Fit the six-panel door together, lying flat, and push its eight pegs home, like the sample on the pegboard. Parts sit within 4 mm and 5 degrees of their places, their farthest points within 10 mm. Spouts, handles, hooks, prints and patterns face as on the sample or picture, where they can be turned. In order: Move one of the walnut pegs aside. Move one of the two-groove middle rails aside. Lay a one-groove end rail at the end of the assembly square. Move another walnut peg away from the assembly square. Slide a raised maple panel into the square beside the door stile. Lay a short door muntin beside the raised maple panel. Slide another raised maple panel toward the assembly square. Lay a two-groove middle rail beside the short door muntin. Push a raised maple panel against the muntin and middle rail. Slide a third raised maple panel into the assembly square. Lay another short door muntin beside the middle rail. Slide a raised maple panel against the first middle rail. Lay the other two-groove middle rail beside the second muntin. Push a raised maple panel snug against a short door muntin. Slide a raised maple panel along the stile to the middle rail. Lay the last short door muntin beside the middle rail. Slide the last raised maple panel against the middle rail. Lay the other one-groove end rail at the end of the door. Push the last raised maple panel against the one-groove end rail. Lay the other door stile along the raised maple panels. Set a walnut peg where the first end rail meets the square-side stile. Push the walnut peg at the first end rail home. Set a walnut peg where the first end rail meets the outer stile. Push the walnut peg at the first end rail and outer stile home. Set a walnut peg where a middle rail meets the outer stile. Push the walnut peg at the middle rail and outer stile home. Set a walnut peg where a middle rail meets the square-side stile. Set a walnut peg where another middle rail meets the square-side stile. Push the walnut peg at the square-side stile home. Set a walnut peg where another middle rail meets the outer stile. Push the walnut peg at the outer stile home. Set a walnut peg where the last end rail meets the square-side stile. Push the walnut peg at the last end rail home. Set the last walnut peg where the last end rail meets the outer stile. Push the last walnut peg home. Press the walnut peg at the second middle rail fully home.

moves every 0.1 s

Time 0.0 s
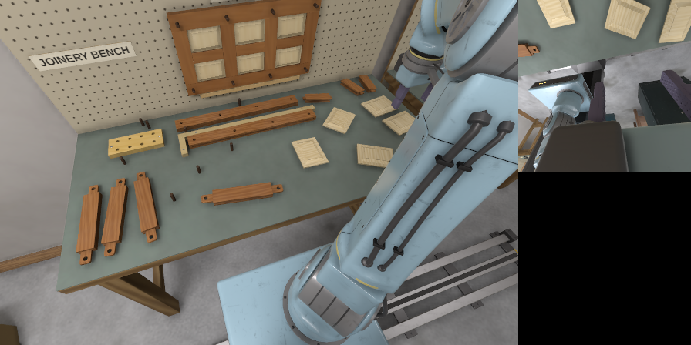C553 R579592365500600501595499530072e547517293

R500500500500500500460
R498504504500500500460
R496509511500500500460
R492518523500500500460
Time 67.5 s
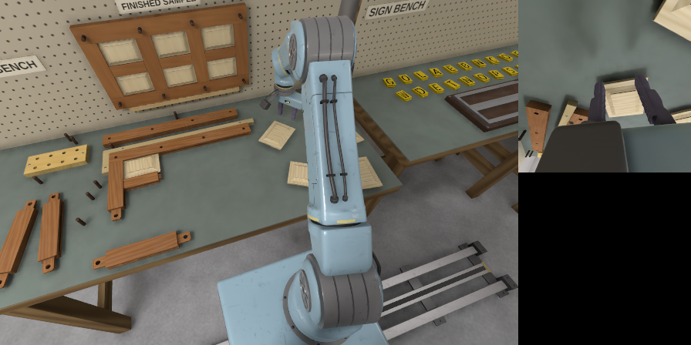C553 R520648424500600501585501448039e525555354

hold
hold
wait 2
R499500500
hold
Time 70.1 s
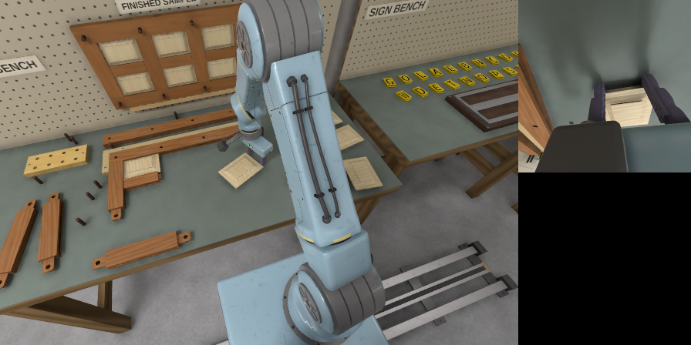C553 R491656381500600501568501427048e505540335

R471500467500507500500e482493482
R470500468500507500500e482494482
R469500469500507500500
R467500470500507500500
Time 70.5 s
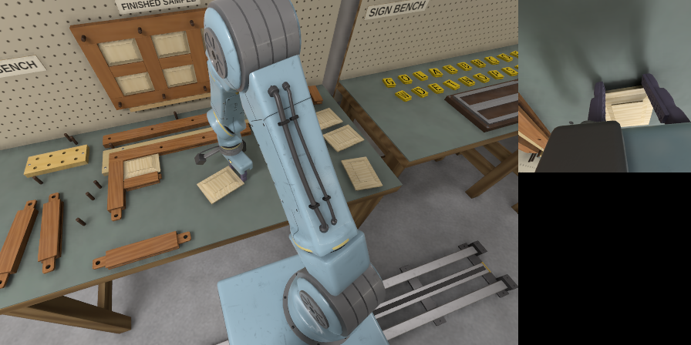C553 R479656369500600502561501421048e496537326

R466500470500508500500
R467500472500508500500
R466500472500508500500
R465500474500509500500
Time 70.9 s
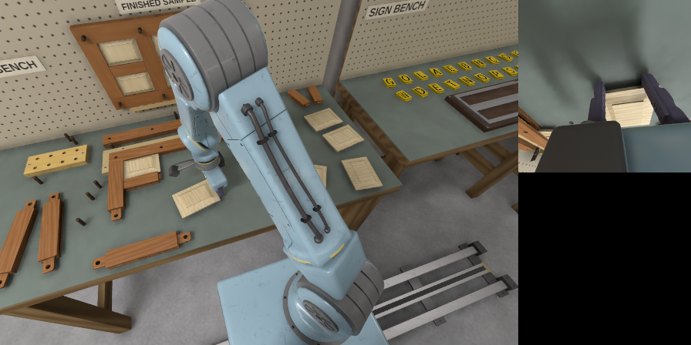C553 R462656355500600502549501413048e486537317

R464500475500509500500
R463500476499509500500
R463500477500509500500
R465500480500509500500
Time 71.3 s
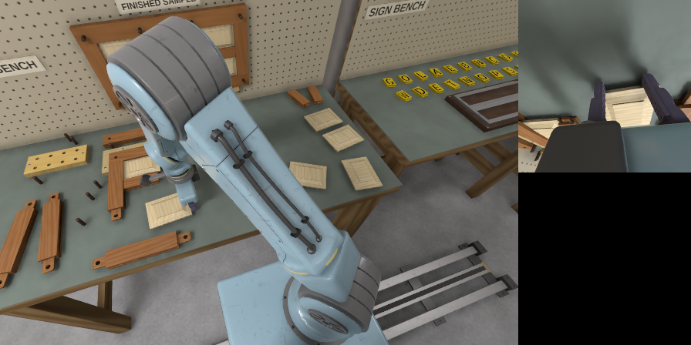C553 R446656344500600501536501407048e476538307

R469500484500507500500
R475500488500505500500
R479500491
R484500494
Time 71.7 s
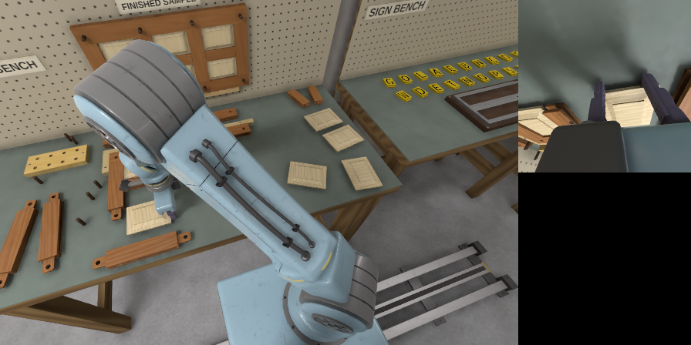C553 R435656340500600501531501405048e469541301

R491500498
hold
hold
hold
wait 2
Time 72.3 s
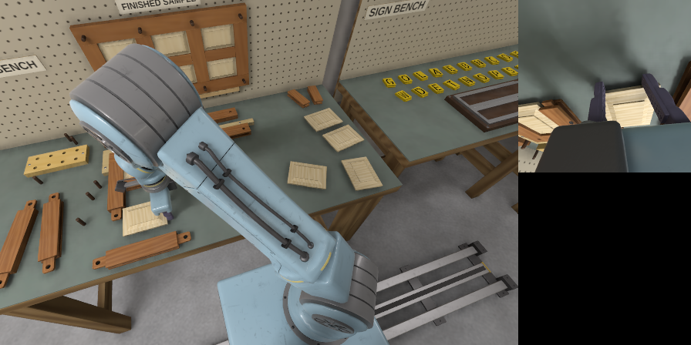C553 R433656339500600501531501405048e468542300

R502492500500500500508
R502482500
R498475499500498500500
R490475496500493500500
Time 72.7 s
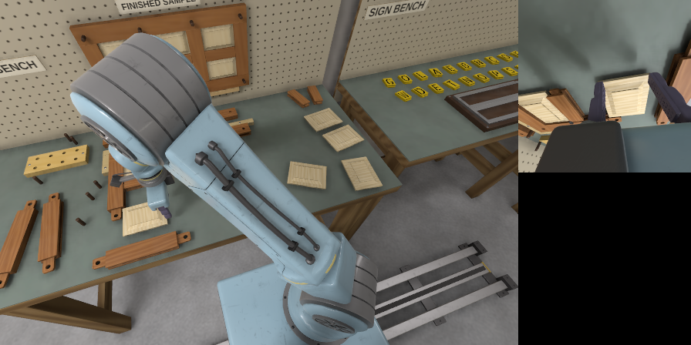C553 R434649339500600501532501405056e471538298

R476483490500484500500
R464493484500477500500e493505499
R456499481500472500500e487511501
R455500481500469500500e483514500
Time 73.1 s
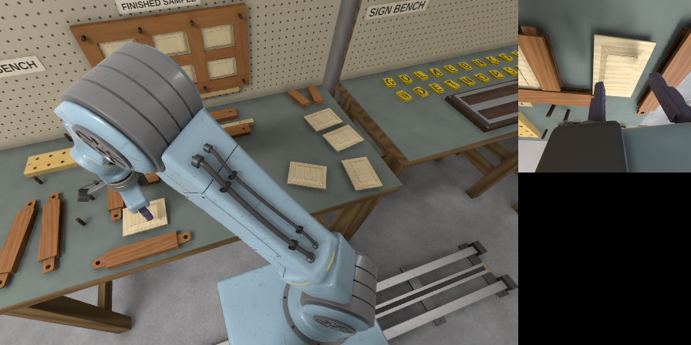C553 R417644332500600501565501424056e469540297

R454500480500469500500
R453501480499469500500
R454501480499469500500
R453500479500469500500
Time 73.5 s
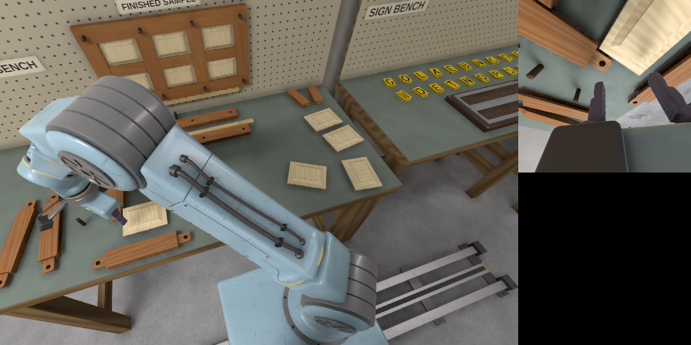C553 R397645323500600501593500462056e461548297

R453500479500469500500
R453500480500469500500
R454501481500470501500
R454501480500470501500
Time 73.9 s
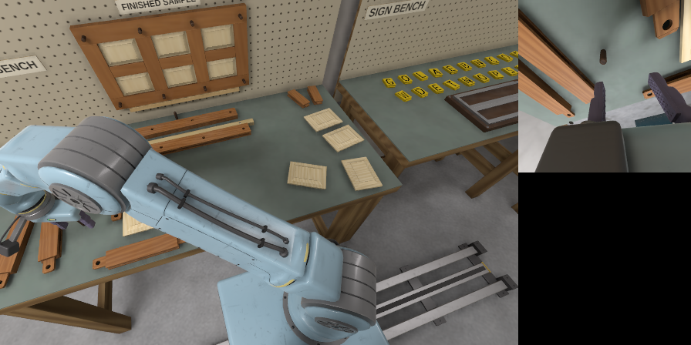C553 R376645315500600501600500508056e450560296

R458502482500474500500
R462504484500478500500
R469506486500484501500
R477508490500492501500
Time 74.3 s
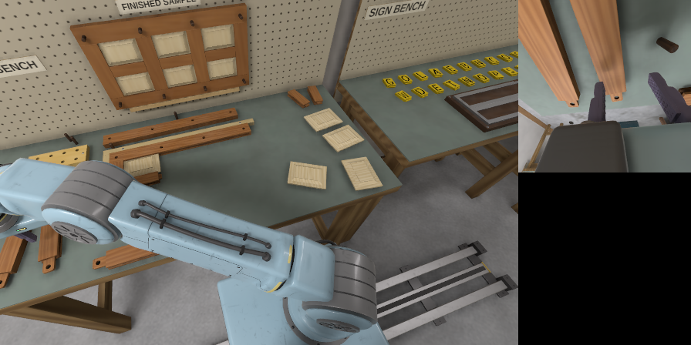C553 R362646308500600501593499536056e440578293

R486507494
R494504498
R498500500
hold
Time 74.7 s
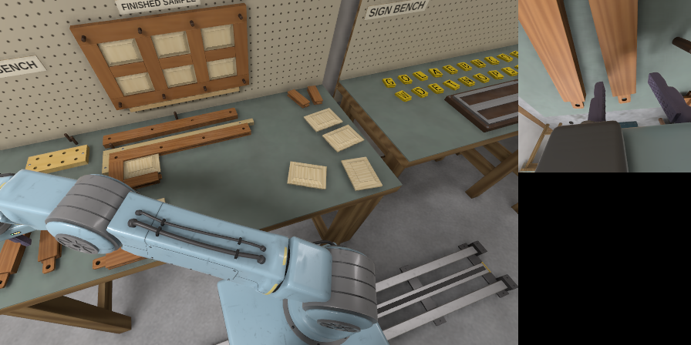C553 R358648307500600501593500537056e438585292

R500500500
R500504500
R500512500499499500500
R502518500
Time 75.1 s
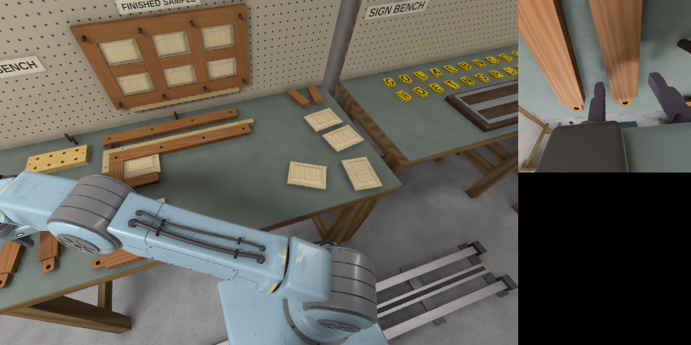C553 R358652307500600500592500538056e437585292

R503518501
R503513501
hold
R500501500
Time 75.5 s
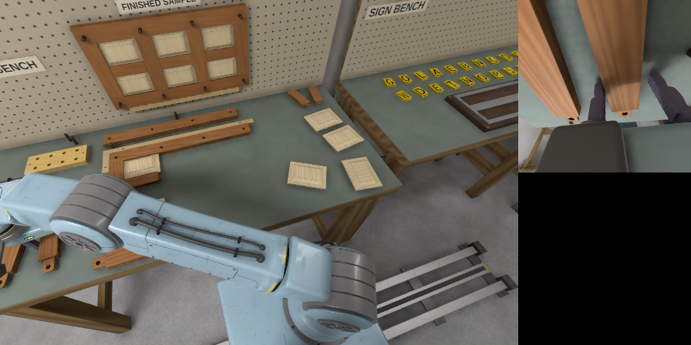C553 R359656307500600500592500538056e437586293

hold
hold
R500500500500500500460
R500500500500500500460
R500500500500500500460
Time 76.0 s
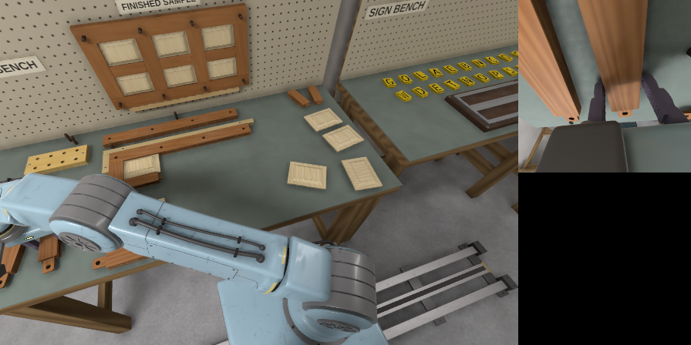C553 R359656307500600500592500538042e437586293

R500500500500500500460
R500500500500500500490
R500500500500500500490
R500500500500500500490
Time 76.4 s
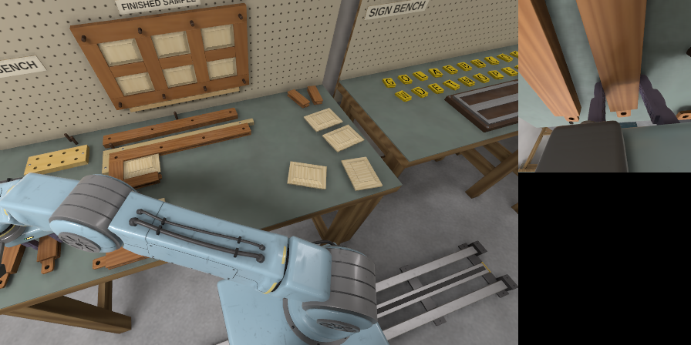C553 R359656307500600500592500538041e437586293

hold
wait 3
R500492500
R501482501
R506475503
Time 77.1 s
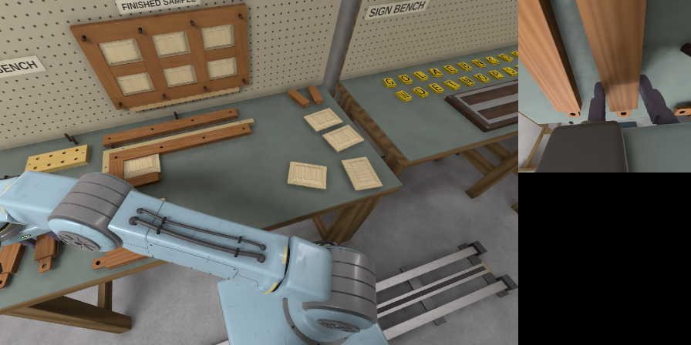C553 R359652307500600500592500538041e438584293

R513474507
R524481513500501500500
R534491518
R543497523500501500500
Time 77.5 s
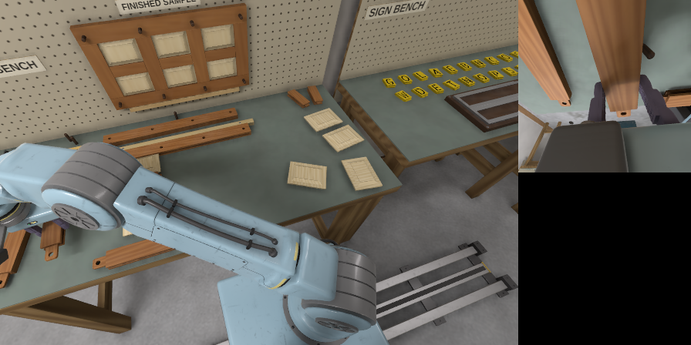C553 R369645312499600500593501537041e445569296

R549499526500502500500
R552499528
R552500529500502499500
R552500528500502499500
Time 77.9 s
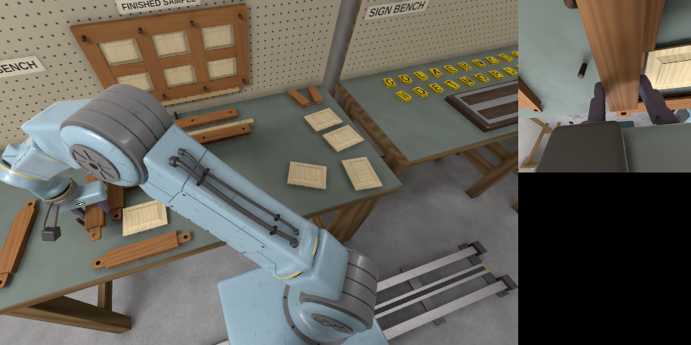C553 R391645325499600500594501535041e459552303

R551500527500502499500
R552499528
R551499528500502500500
R548502526500502500500
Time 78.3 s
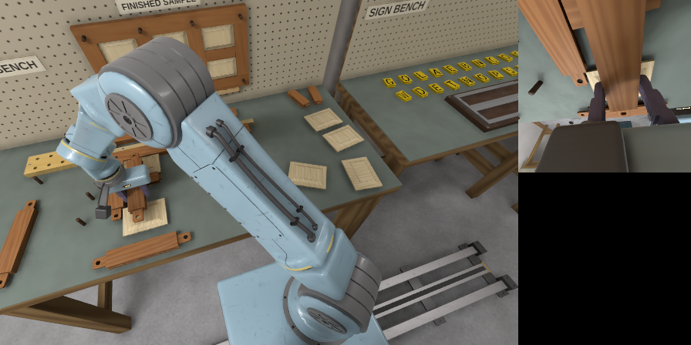C553 R414645337499600500595501532041e472542309

R545505524
R535507519500501499500
R523508512
R511506506
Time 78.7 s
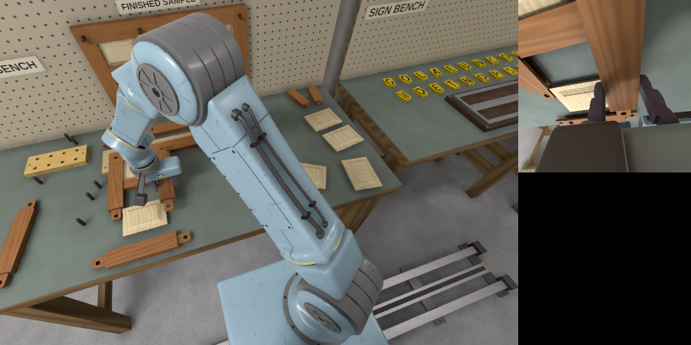C553 R430648345500600500595500531041e479539314

R504502503500500500500
hold
hold
R500508500
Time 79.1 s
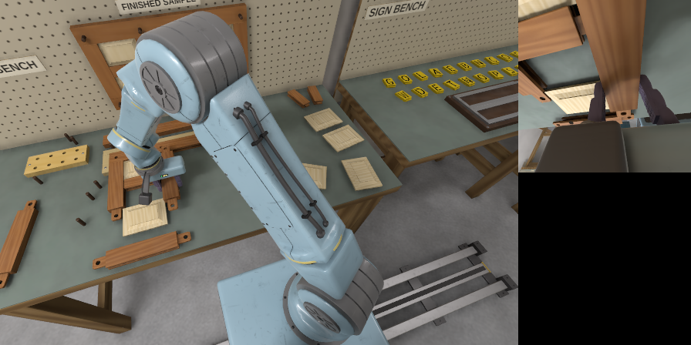C553 R431648345500600500595500531041e480539315

R500516500500499500500
R499519500
R499517499
R497510498
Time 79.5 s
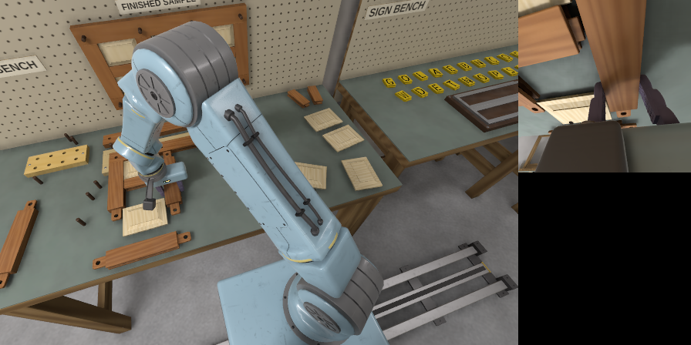C553 R430656345500600500595500532041e476543317

R493503498
R491501497
R492501498
R495500499
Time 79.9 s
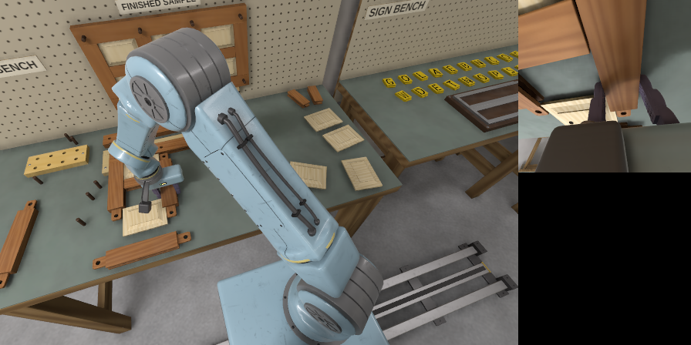C553 R427656344500600500595500532041e474545317

hold
hold
hold
R499501505
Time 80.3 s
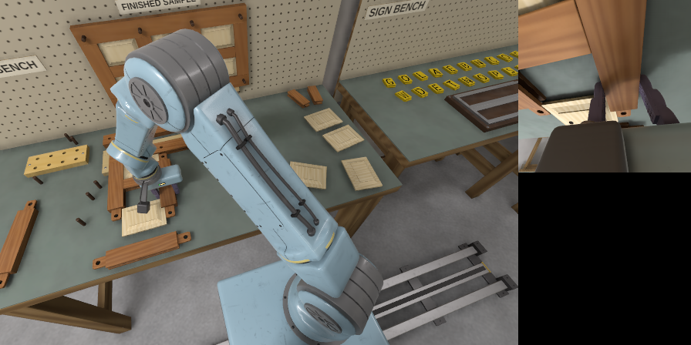C553 R427656344500600500595500531041e474545317

R498501510
R497501512
R496501513
R496501514
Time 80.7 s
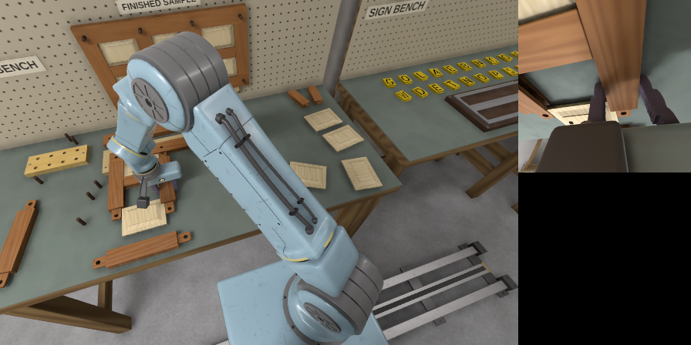C553 R426656348500600499595500531041e473546319

R496501514
R496501513
R496501513
R496501514
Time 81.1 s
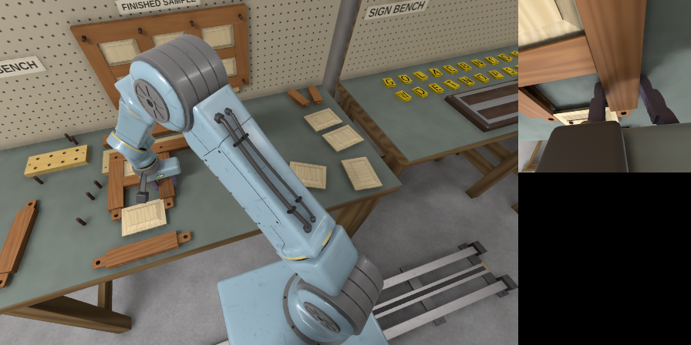C553 R424656352500600499595500531041e473548321

R497501514
R497501513e502505509
R497501512
R496501513
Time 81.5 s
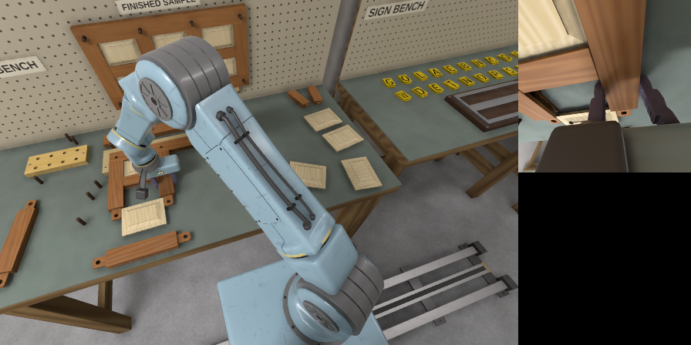C553 R424656354501600498595500530041e473549323

hold
hold
R498500507503498502510
R499500502503498502509
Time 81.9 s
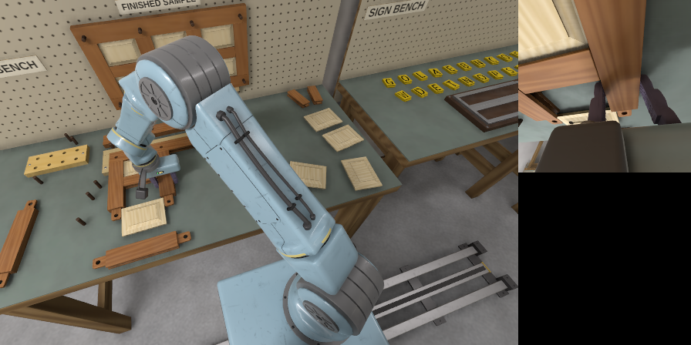C553 R424656354501600498595500530043e473549323

R500500500502498501500
hold
R500500499
hold
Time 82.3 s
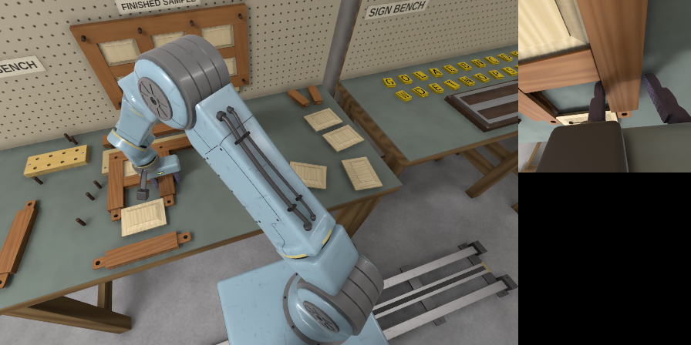C553 R424656353500600500595500532051e474549322

hold
hold
R499492500
R498483499
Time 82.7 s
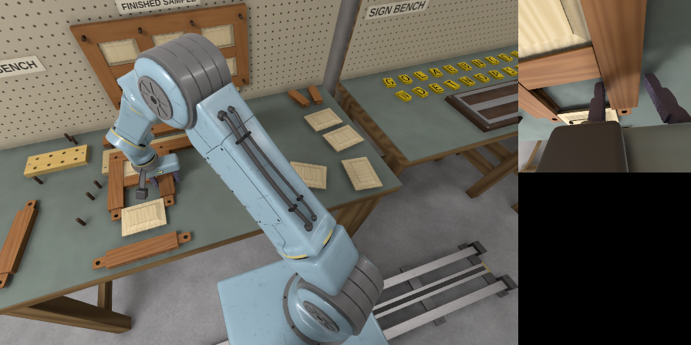C553 R424654353500600500595500532051e474548321

R498478494
R498479487
R496486472
R494495457
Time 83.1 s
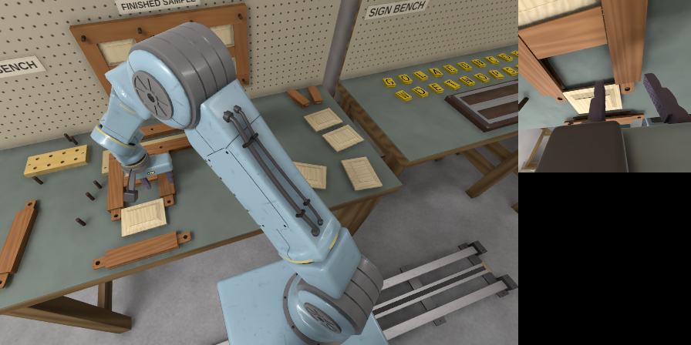C553 R422647344500600500595500532051e476542316

R493500448
R493501443500501500500
R493502445
R493503450
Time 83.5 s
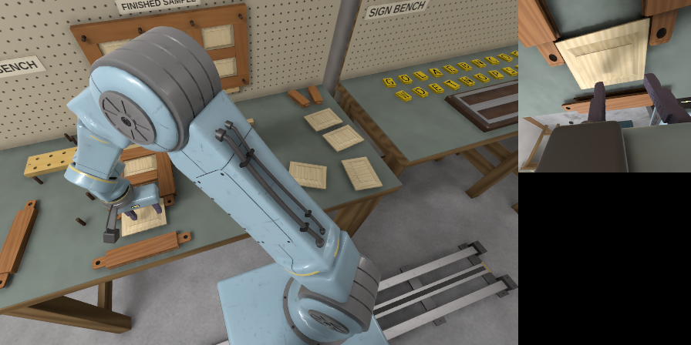C553 R419647320499600500595500531051e474538303

R495506464
R497508477
R499506490
hold
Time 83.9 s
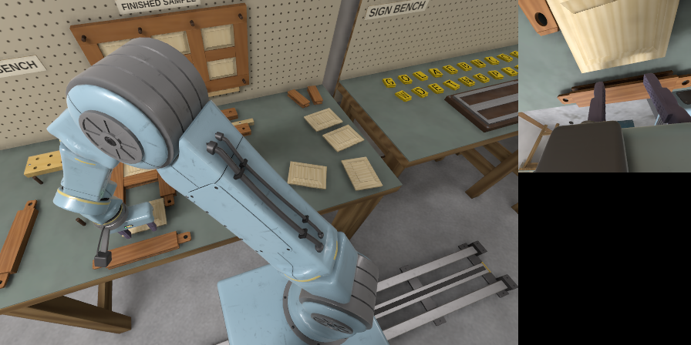C553 R417650312499600500595500531051e471538297

R500500500
hold
R500501500
R499506501
R499512501
R499515501
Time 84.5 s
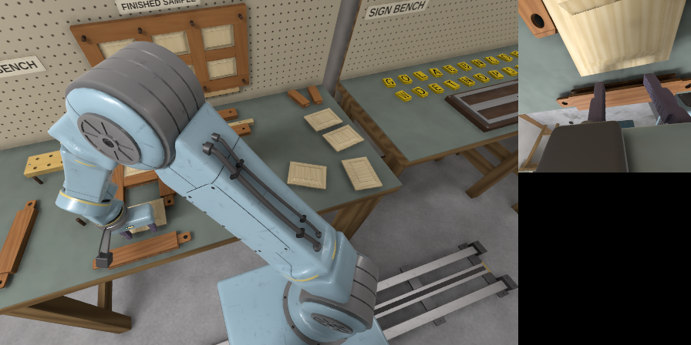C553 R417652312500600500595500531051e469540298

R499514502
R498508507
R496502514
R493500523
